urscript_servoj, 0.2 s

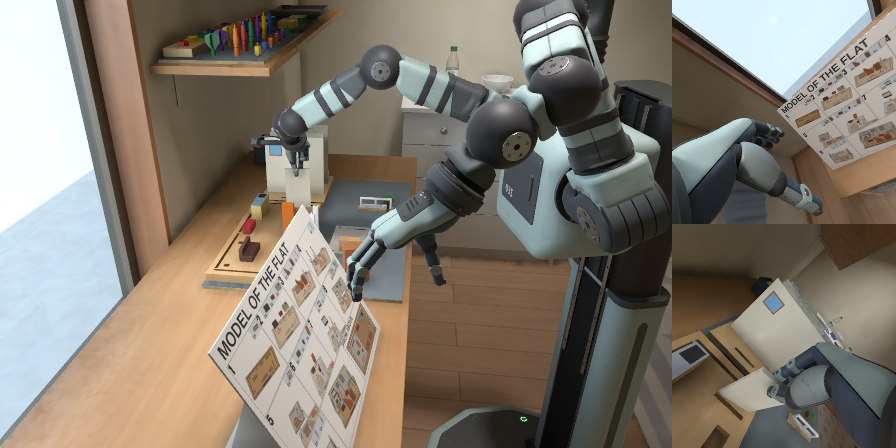R joints 119 11 -6 68 58 -35 51, 519 -497 911, -3 -11 -99, -27 -96 11, 2, tips 12 30 105, 20 43 106, 5 46 105, -8 36 47. L joints 157 -15 -66 114 -64 -20 -7, 433 357 1105, 0 0 -100, -100 0 0, 81, tips 13 10 103, 18 -89 104, 3 -89 105, -11 -90 102. Torso joints 671. Base. Camera 560 887 1458, -9 -88 -46, -99 11 -1
servoj([2.0844, 0.1978, -0.1054, 1.1937, 1.0089, -0.6146, 0.8964]) # right
rq_move(250) # right
set_thumb([0.012, 0.030, 0.105]) # right
set_index([0.020, 0.043, 0.106]) # right
set_middle([0.005, 0.046, 0.105]) # right
set_ring([-0.008, 0.036, 0.047]) # right
servoj([2.7315, -0.2651, -1.1528, 1.9896, -1.1221, -0.3442, -0.1272]) # left
rq_move(0) # left
set_thumb([0.013, 0.010, 0.103]) # left
set_index([0.018, -0.089, 0.104]) # left
set_middle([0.003, -0.089, 0.105]) # left
set_ring([-0.011, -0.090, 0.102]) # left
set_torso([0.671])
set_base([0.000, 0.000, 0.0000])

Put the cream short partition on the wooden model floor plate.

servoj([2.0849, 0.1969, -0.0984, 1.2035, 1.0113, -0.6115, 0.9042]) # right
rq_move(255) # right
set_thumb([0.015, 0.044, 0.100]) # right
set_index([0.019, 0.038, 0.104]) # right
set_middle([0.005, 0.043, 0.103]) # right
servoj([2.7318, -0.2647, -1.1533, 1.9904, -1.1224, -0.3441, -0.1281]) # left
set_base([0.000, 0.000, 0.0002])
